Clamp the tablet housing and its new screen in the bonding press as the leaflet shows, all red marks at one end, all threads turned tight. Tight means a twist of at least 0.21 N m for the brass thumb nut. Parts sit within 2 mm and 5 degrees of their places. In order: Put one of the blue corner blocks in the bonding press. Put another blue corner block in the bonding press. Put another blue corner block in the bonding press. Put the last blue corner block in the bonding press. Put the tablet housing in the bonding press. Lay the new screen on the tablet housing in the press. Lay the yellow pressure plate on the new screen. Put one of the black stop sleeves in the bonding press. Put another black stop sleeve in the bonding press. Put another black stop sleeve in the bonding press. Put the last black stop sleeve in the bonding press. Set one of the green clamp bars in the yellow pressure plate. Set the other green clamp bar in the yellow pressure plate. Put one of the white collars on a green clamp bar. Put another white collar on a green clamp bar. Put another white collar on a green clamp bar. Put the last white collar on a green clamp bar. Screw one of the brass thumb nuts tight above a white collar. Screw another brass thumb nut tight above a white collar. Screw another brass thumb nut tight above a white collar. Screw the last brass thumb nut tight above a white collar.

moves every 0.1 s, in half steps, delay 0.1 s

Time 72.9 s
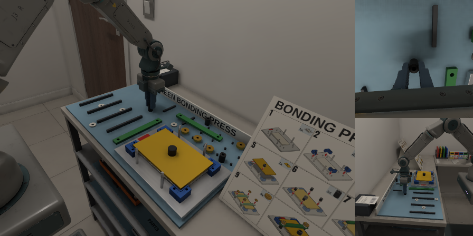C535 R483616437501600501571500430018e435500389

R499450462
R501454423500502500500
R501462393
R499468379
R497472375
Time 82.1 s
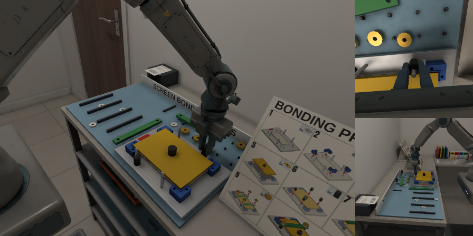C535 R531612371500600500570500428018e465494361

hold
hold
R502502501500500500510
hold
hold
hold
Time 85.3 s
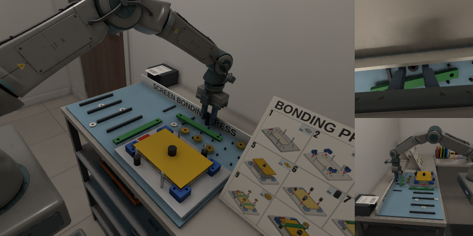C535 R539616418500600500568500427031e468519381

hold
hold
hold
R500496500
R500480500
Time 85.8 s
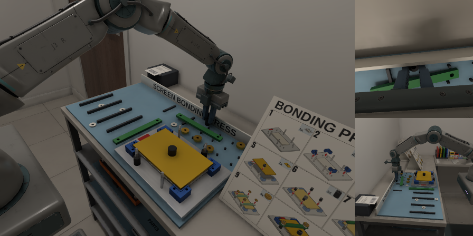C535 R539616418500600500568500427018e468519381

R500458500
R497436498
R490426490
R471434468500498500500
R450450447
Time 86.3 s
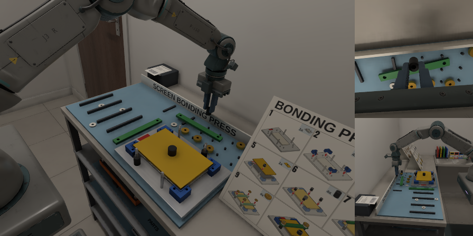C535 R537602417501600500568500427018e465512379

R433466429e443416469
R426476422e441420462
R425480420499498502500e444428455
R428482423e449436454
R443486439
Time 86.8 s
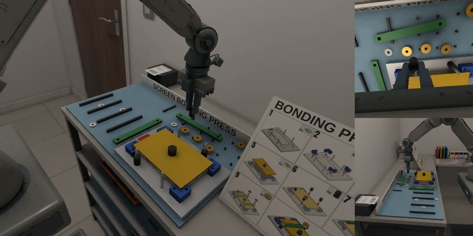C535 R519594397501600501570500428018e451490369

R462490461
R483496480
R495498494
hold
R500500500500498500500
hold
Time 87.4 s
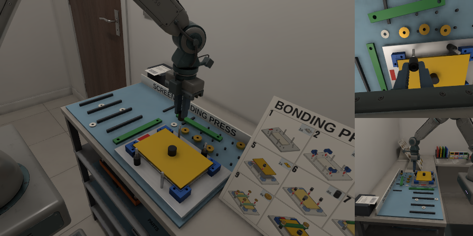C535 R511592390500600500570500428018e444482363

hold
R500516500498502499500
R499532502
R499534502498500499500
R502526501
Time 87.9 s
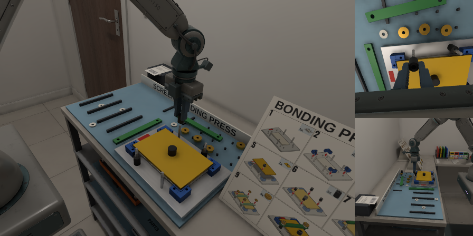C535 R511596390501600499570499428018e445483364

R500530500
R500540500
R500548500
R500552500
R502544501
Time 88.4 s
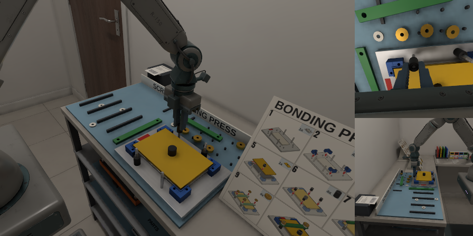C535 R511606390501600499570498428018e449488368

R502532501
R502516501
hold
hold
R502500501500500500510
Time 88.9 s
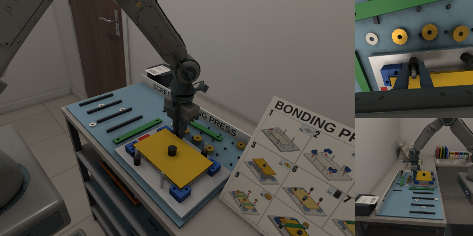C535 R511613390501600499570498428018e453491370

hold
hold
R498500499
R498488499
R500466500
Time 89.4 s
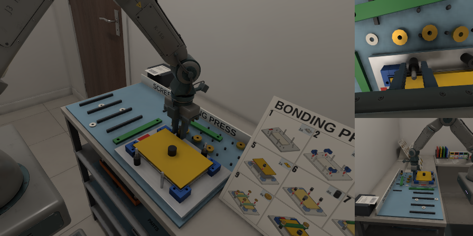C535 R511613390501600499570498428028e453491370

R511448498
R531440496500502500500
R560452493500506500500
R591480489500508500500
R611504486500510500500e567554511
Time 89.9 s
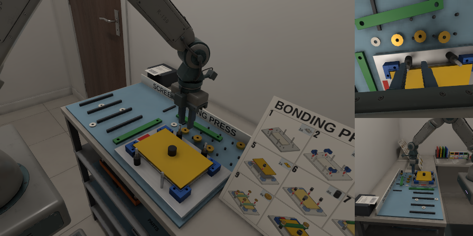C535 R518601389502600499568498427028e452488366

R618514487502510501500e576566510
R618516487502510501500
R618518487501510498500
R616518485501510498500
R615516484501510498500
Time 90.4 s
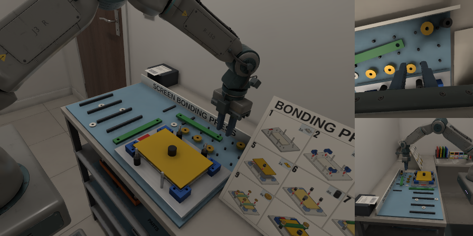C535 R550603385501600499561499421028e472506367

R601516486501510498500
R574518488
R542512494501504498500
R517504498
hold
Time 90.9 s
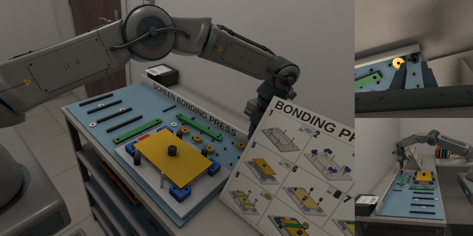C535 R572608381500600500555500417028e489528361

hold
R500518500500498500503
R498534499
R498540499
R500534500
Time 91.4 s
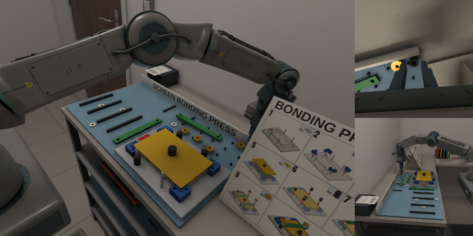C535 R573612381501600500556500417028e490530361

R500520500
R500506500
hold
hold
hold
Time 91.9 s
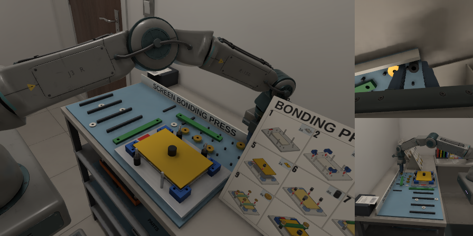C535 R573616381501600500556500417031e490532361

hold
R500500500500500500469
hold
hold
hold
R500488500
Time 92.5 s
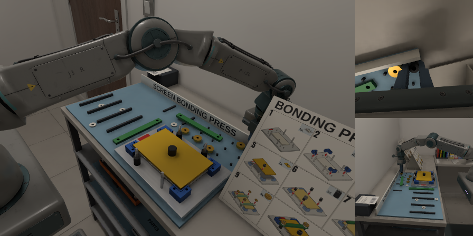C535 R573616381501600500556500417018e490532361

R500466500
R489444502
R466434505
R441442505500498500500
R419464504500496500500e436410522
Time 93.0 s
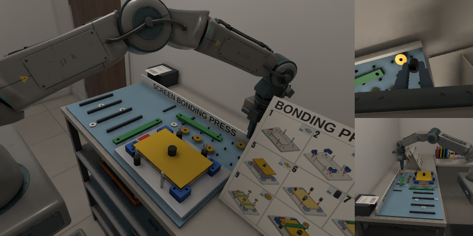C535 R568604382501600500556500417018e487523362

R410478487500496500500e432412514
R411478462499494502500
R412472441499492502500
R409472431499492502500
R404476427499492502500
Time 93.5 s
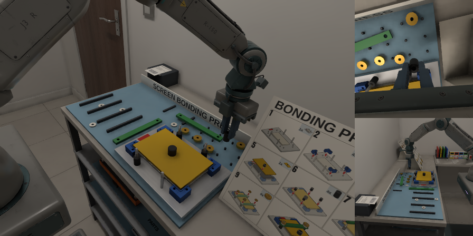C535 R544597373502600500561499421018e469498362

R403484426499492502500
R404490425499492502500
R404492425499492502500
R404492428500494503500
R404492428500494503500
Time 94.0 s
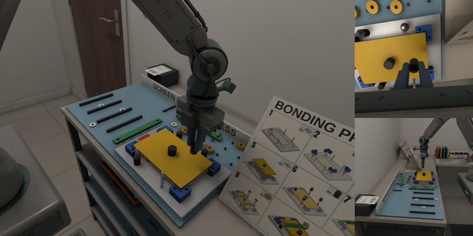C535 R518593354501600500567499425018e451479349

R417494437499494502500
R438496453499494502500
R463498472
hold
R498500499
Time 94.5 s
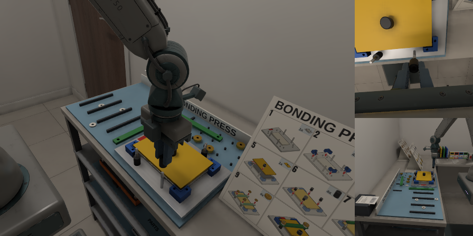C535 R501592341500600500570500428018e439470337

hold
hold
R501516498e510506513
R502532497e524512518
R501532498502500501500e525512514
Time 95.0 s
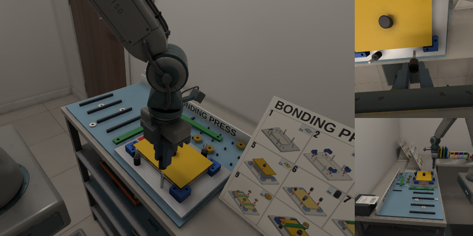C535 R501594341500600500570500428018e440471338

R501526498
R498530499
R500540500
R500548500
R500552500
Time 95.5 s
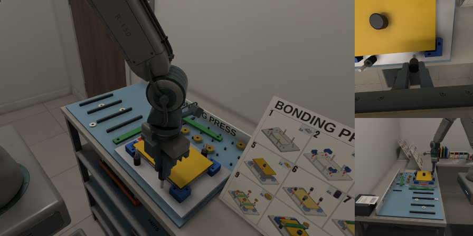C535 R501604341500600501570501428018e447474342

R500544500
R501532498
R500516500
hold
hold
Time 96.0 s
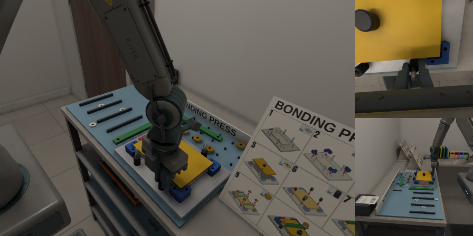C535 R501613341500600501570501428018e455479344

hold
R500500500500500500510
hold
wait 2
R500496500
R500474500
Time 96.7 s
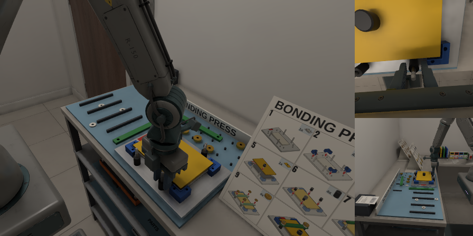C535 R501613341500600501570501428028e455479344

R499452502
R492440514
R483442532
R469464564498498499500
R456490592
